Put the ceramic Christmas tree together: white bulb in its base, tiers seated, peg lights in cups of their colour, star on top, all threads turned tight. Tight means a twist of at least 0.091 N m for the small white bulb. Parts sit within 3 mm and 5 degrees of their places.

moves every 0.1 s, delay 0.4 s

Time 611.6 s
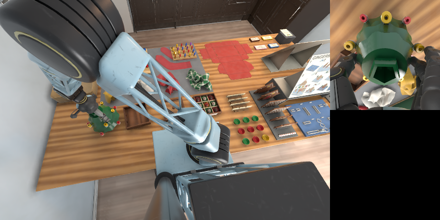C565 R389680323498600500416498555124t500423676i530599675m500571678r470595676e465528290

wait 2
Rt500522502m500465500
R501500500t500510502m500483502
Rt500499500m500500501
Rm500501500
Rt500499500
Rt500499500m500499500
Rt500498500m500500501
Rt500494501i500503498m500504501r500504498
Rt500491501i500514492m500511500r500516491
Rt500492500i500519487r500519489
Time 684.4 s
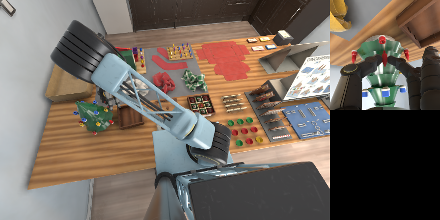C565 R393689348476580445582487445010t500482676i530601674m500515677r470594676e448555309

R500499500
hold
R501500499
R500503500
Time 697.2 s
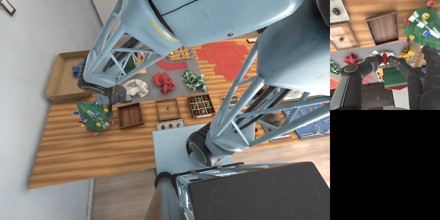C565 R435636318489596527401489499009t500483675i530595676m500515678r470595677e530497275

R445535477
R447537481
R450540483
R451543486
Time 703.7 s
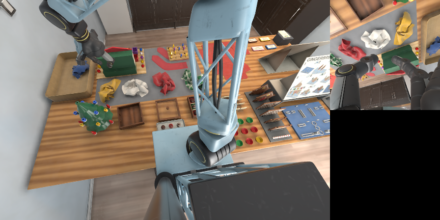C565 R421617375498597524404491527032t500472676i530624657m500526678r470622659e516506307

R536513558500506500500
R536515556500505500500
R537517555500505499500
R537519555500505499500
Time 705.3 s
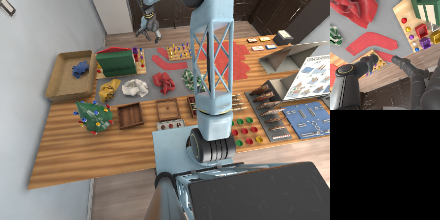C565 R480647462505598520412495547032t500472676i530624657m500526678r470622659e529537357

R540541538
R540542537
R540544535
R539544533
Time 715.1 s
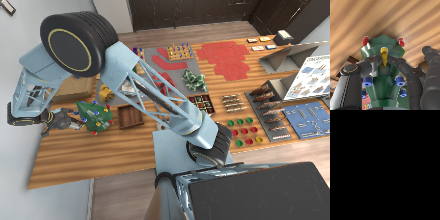C565 R364676305507598521417494555009t500482675i530595676m500515678r470595676e454545306

hold
hold
Rt500504499m500493498
R501501500500499500500t500501500m500499500
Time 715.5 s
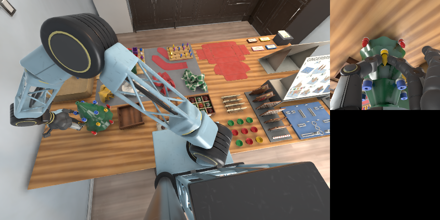C565 R364677305507598521417494555009t500482675i530595676m500514677r470595676e454545306

Rt500499500m500501500
R500501501500499500500t500499500
R500501501t500498500m500500499
Rm500500499
R501498499t500495500i500502499m500505500r500502499
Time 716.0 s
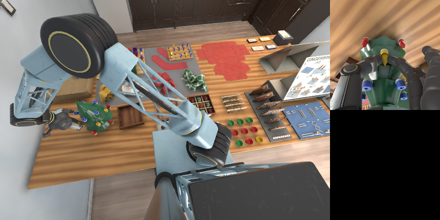C565 R364677305507598521416494554011t500482676i530595676m500516678r470595676e454545306

R500495499t500490500i500514492m500511501r500515492
R499484497t500492500i500520489m500509501r500519489
R499470495i500518490r500519488
R501452497500499500500i500513491r500516489
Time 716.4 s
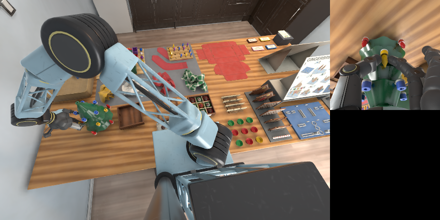C565 R364678305507598521416494554014t500480676i530595676m500517677r470595676e454545306

R504440501i500511491m500501500r500512491
R509435510500498500500i500509493r500508493
R515437518500497500500i500507495e534472505
R521443528500497500500r500504497
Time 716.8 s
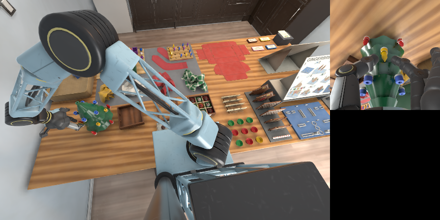C565 R364670304506598521416494554031t500472676i530614666m500526678r470613666e458540305

R525448536499497499500
R529454541499496499500r500505496
R532460545500496499500i500501499
R535466548500496499500
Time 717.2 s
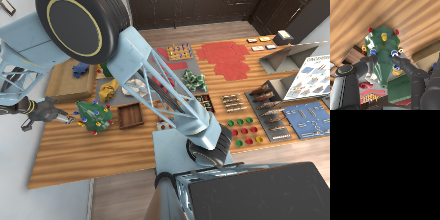C565 R368644309505598521414493551032t500471676i530625657m500526678r470620661e471528305

R536470550500496499500i500502498
R538475551500496500500
R539479553500496500500r500502498
R540483553500496500500
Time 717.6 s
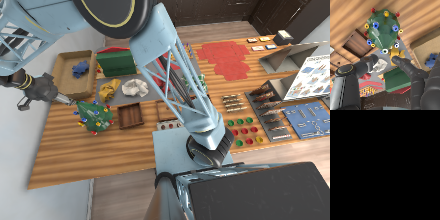C565 R379626326504598521411494546032t500471676i530623659m500526678r470625657e487518308

R540487554501496499500
R540491554501496499500
R541493554500496500500e527495510
R541497554500496500500
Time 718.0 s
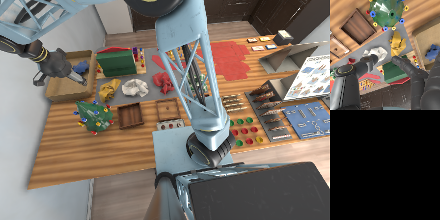C565 R396616349502598521408494540032t500471676i530623659m500526678r470623659e502512310

R542500555500496500500
R541502554501496500500
R542505554501496500500
R542508554501496500500
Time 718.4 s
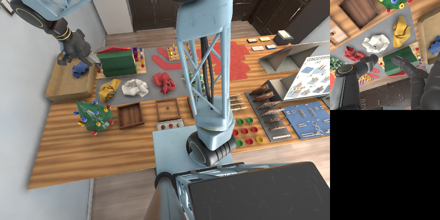C565 R411613368502598521406494535032t500471676i530623659m500526678r470623659e513510313

R542510553500496500500
R541513553500496500500
R541515552500496499500
R541518552501496499500
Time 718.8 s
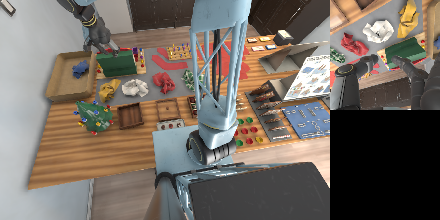C565 R428614390500598521404494529032t500471676i530623659m500526678r470623659e521510318

R540519551501496500500e518512526
R541522550501496500500
R540523551501496500500
R539526550501496500500
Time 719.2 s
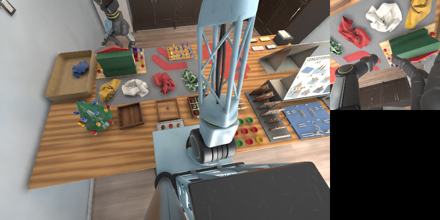C565 R444620411499598521403495523032t500471676i530623659m500526678r470623659e527513327

R538527549501496500500
R539529548500497500500
R538531547500497500500
R536534546501497500500
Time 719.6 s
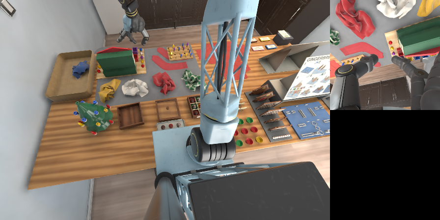C565 R460629432498598521402495517032t500471676i530623659m500526678r470623659e534520339

R536535546501497500500
R535536545501497500500
R535538544501497500500
R534540543e517538531
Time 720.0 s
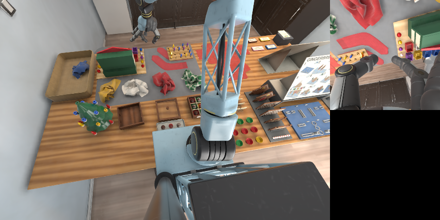C565 R475641452497598520401495513032t500471676i530623659m500526678r470623659e541531352

R533541543501499500500e516541529
R532544542
R530545541
R529546539
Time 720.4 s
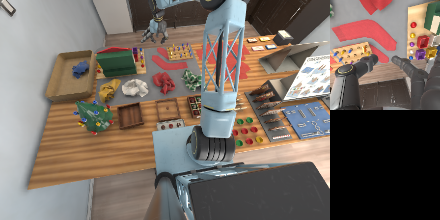C565 R491658472497598520400495508032t500471676i530623659m500526678r470623659e547546365

R527547537
R523546532
R518541526
R512532518
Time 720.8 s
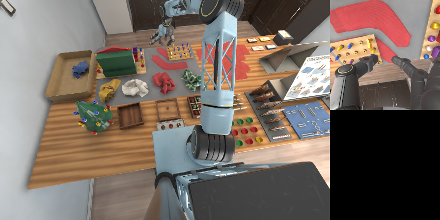C565 R502674487496598520400495508032t500471676i530623659m500526678r470623659e550565377

R506523511
R501511505
R500503501
R500499500501500500500
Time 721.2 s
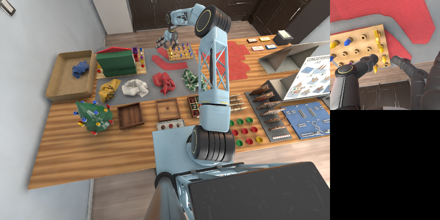C565 R512693500496598520400495508032t500471676i530623659m500526678r470623659e551583384

hold
hold
R500511499t500503500i500502498m500496500r500502498
R500521499t500507500m500493500
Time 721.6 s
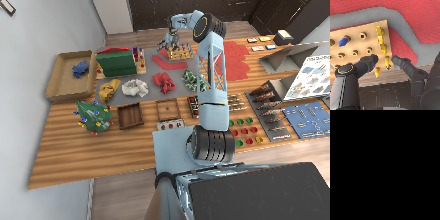C565 R513696501496598521400494508032t500471676i530623659m500526678r470623659e551585385

R500525500t500510500m500490500
R499518501t500505500m500496500
R500510500t500504499i500502498m500494498r500501499
R500505500t500501500i500503497m500499500r500503497
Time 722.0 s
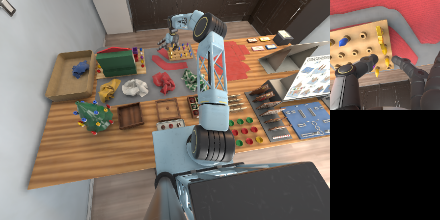C565 R513698501496598521400494508030t500472676i530622659m500525678r470623659e550587386

Rt500504500m500496500r500503497
hold
R500500500t500504500m500496500
Rt500502499i500503497m500496498r500503498
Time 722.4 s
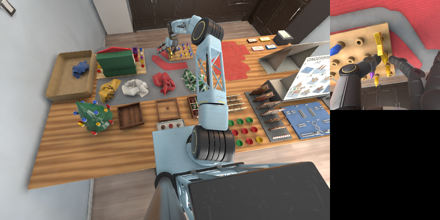C565 R513706501496598521400494508014t500479675i530621660m500517677r470621660e550591387

Rt500505498i500499500m500490496r500499500
Rt500508496i500495504m500485493r500495504
Ri500493506m500487494r500492506
Rt500509497i500494504m500486495r500492506
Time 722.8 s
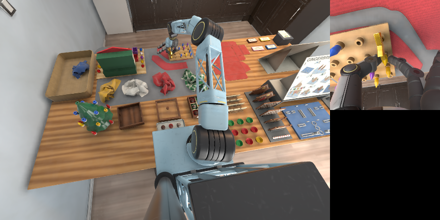C565 R512705501496598521400494508012t500481676i530621660m500516678r470621660e550591387

Ri500496503r500492506
Ri500496502r500492505
Ri500494504r500492505
Ri500496503r500492505
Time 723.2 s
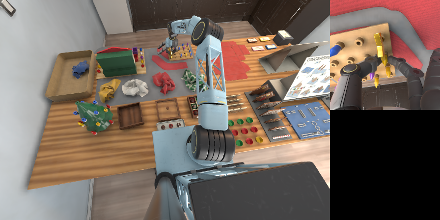C565 R512706501496598521400494508009t500482675i530613666m500515677r470617664e550591387

Ri500494503r500492505
R500493500i500497502r500492505
R500479500i500499500r500493503
R498462495i500498501r500496502
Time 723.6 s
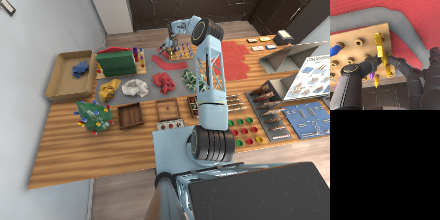C565 R512706501496598521400494508009t500482676i530607671m500515678r470606670e550591387

R494451485e508460487
R489449473i500497502r500497501e508449481
R484455461
R480462452
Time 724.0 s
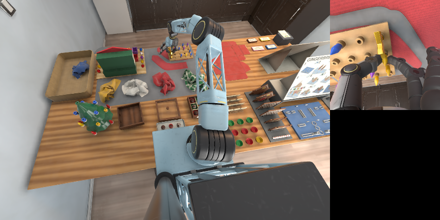C565 R512698501496598521400494508009t500482676i530604672m500515678r470597675e550586385

R478468445499499500500
R478473441499497500500i500501499
R477478439499495500500
R476480439499494500500
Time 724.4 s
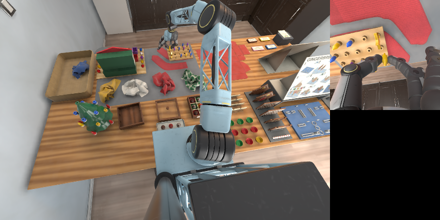C565 R507681489496597522400494508009t500482676i530601674m500515678r470595676e552563376

R476482438499494500500i500498501
R476484438498494500500e500465469
R476485437498493500500
R476486438498492500500
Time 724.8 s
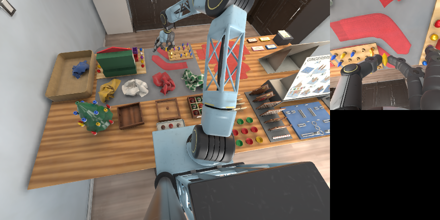C565 R499671466495597522400494503009t500482676i530602674m500515678r470594676e551542362

R474487437499492500500
R473488437499492500500
R473489438499492500500
R473489439499492500500
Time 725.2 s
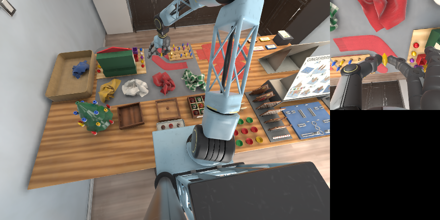C565 R488663438493597521400495493009t500482676i530600675m500515678r470594676e550528349

R472489439499491500500
R471489439499491501500
R469490439499491501500
R468490440499491500500
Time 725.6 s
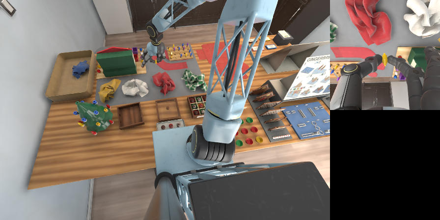C565 R478659413491597521402495482009t500482676i530600675m500515678r470594676e545517335

R467491441499491500500
R466491442498492500500
R465492442498492500500
R463493443499491500500e489493483
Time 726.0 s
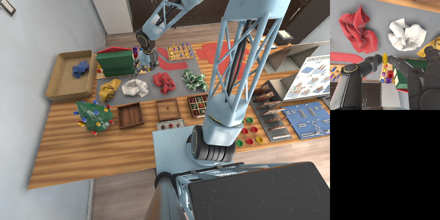C565 R466655388488597519405495470009t500482676i530600675m500515678r470594676e541509321

R462493444499491500500
R461494445499492500500
R459494447499492500500
R457496448499492500500
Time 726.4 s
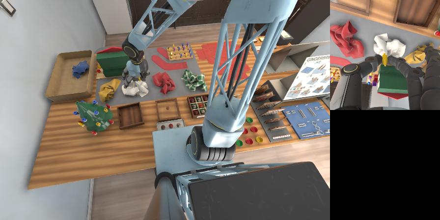C565 R452651365486598517409495459009t500482676i530600675m500515678r470594676e536505312

R456498449499493501500
R454500451499493501500
R453501453500494501500
R453504457500494500500e468513513
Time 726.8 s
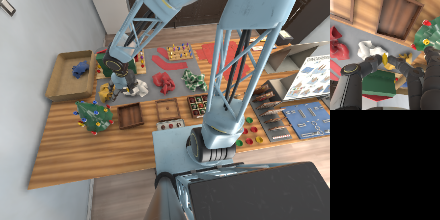C565 R438649345485598516413495450009t500482676i530600675m500515678r470594676e529504307

R453508461499495500500e465516518
R455512465499496500500e461518516
R456518469e457519511
R458524471e455522508
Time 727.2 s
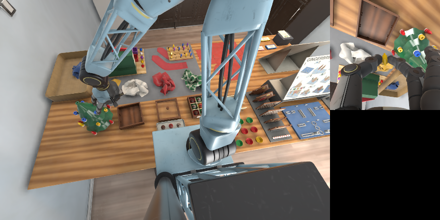C565 R419649326484598514418495443009t500482676i530600675m500515678r470594676e517507309

R464531478e455523507
R473538485e459523506
R484536492e468519504
R494530497e479514502
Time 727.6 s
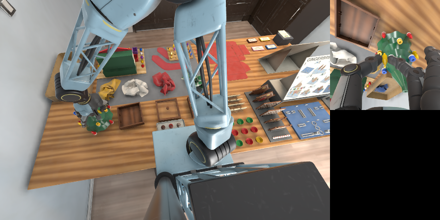C565 R401655312484598513421495439009t500482676i530600675m500515678r470594676e499515315

R499517500e490506501
hold
R501501501
R501500500
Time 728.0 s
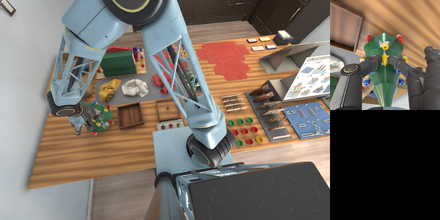C565 R391669306484598513421495439009t500482676i530600675m500515678r470594676e485524316

hold
R500501500
R500504501
R501507501
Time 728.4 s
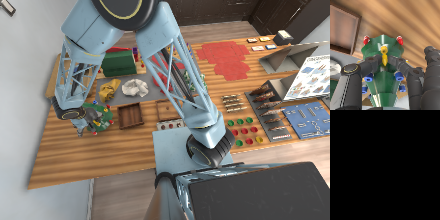C565 R391672306483598513421494439009t500482676i530600675m500515678r470594676e484524316

R501509501
R500509500
R500509500
R500508500
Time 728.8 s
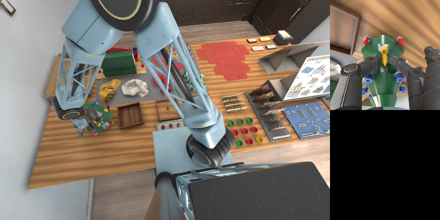C565 R391674306483598513421494439009t500482676i530600675m500515678r470594676e483525317

R501505500
hold
hold
Ri500499500m500487495
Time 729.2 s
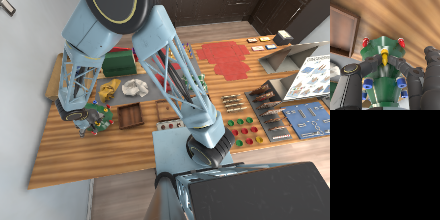C565 R391677306483598513421494439009t500482676i530600675m500515678r470594676e481526317

R500500500500501500500t500504499m500494498
R500500500500502500500t500499500i500501500m500499500
Ri500501500m500501500
Rt500499500
Rt500499500m500501500
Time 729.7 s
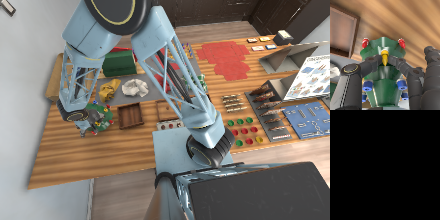C565 R391678306483598513421494439010t500482676i530599675m500515678r470594676e481527317

Rt500498500m500501500
Rt500494500i500503498m500506500r500504498
R501497500t500491500i500513492m500509500r500515492
R504485499i500514491r500520489
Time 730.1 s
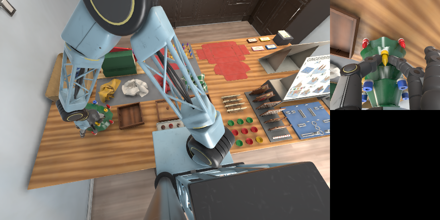C565 R391678306483598513420494440013t500481676i530600675m500517678r470594676e480527316

R509472499i500514490r500520488
R519460505i500512491r500517488
R529457514i500511491r500511491
R538463525i500508493r500507494
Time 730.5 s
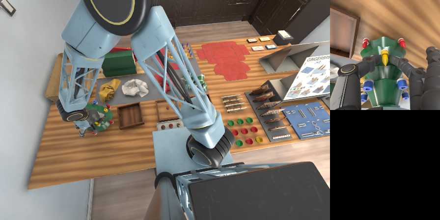C565 R392674306483598513420494440029t500473676i530611668m500525678r470610668e482525316

R543473532i500505496e546473484
R545482540r500502498e539475474
R545487545e533478471
R546493549500501500500e529485482
